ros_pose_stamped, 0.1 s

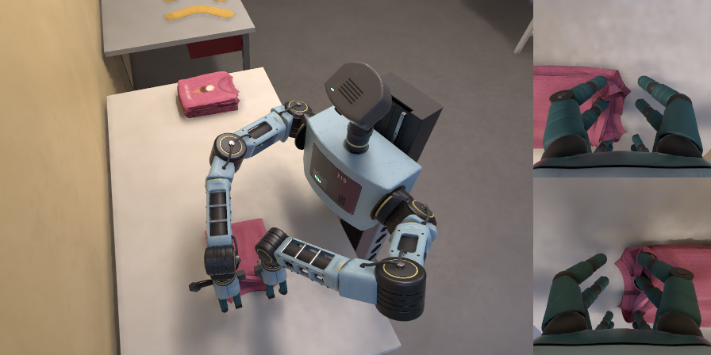R 517 49 34, 0 0 -100, -33 -95 0, 39, tips 19 -27 131, 19 28 131, -19 28 131, -19 -28 131. L 397 89 33, 0 0 -100, 32 95 0, 40, tips 19 28 131, 19 -28 131, -19 -28 131, -19 28 131. Base. Camera 654 431 1057, -36 -51 -78, -81 58 0
right_pose: {position: {x: 0.5175, y: 0.0489, z: 0.0340}, orientation: {x: -0.986, y: 0.165, z: 0.002, w: 0.001}}
right_gripper: {position: 0.0389}
right_thumb: {thumb_x: 0.0186, thumb_y: -0.0275, thumb_z: 0.1312}
right_index: {index_x: 0.0186, index_y: 0.0276, index_z: 0.1312}
right_middle: {middle_x: -0.0186, middle_y: 0.0279, middle_z: 0.1309}
right_ring: {ring_x: -0.0186, ring_y: -0.0278, ring_z: 0.1311}
left_pose: {position: {x: 0.3969, y: 0.0890, z: 0.0334}, orientation: {x: 0.164, y: 0.987, z: -0.001, w: 0.002}}
left_gripper: {position: 0.0399}
left_thumb: {thumb_x: 0.0188, thumb_y: 0.0281, thumb_z: 0.1312}
left_index: {index_x: 0.0186, index_y: -0.0280, index_z: 0.1309}
left_middle: {middle_x: -0.0186, middle_y: -0.0281, middle_z: 0.1311}
left_ring: {ring_x: -0.0186, ring_y: 0.0279, ring_z: 0.1309}
base: {forward: 0.0000, left: 0.0000, turn_left: 0.000}

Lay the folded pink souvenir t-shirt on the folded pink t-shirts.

right_pose: {position: {x: 0.5197, y: 0.0564, z: 0.0394}, orientation: {x: -0.986, y: 0.165, z: 0.001, w: 0.002}}
right_thumb: {thumb_x: 0.0187, thumb_y: -0.0276, thumb_z: 0.1312}
right_index: {index_x: 0.0186, index_y: 0.0277, index_z: 0.1312}
right_middle: {middle_x: -0.0186, middle_y: 0.0276, middle_z: 0.1309}
right_ring: {ring_x: -0.0186, ring_y: -0.0282, ring_z: 0.1311}
left_pose: {position: {x: 0.4003, y: 0.0965, z: 0.0388}, orientation: {x: 0.164, y: 0.986, z: 0.000, w: 0.002}}
left_thumb: {thumb_x: 0.0188, thumb_y: 0.0283, thumb_z: 0.1312}
left_index: {index_x: 0.0186, index_y: -0.0276, index_z: 0.1309}
left_middle: {middle_x: -0.0186, middle_y: -0.0285, middle_z: 0.1311}
left_ring: {ring_x: -0.0186, ring_y: 0.0275, ring_z: 0.1309}
base: {forward: 0.0000, left: 0.0002, turn_left: 0.000}
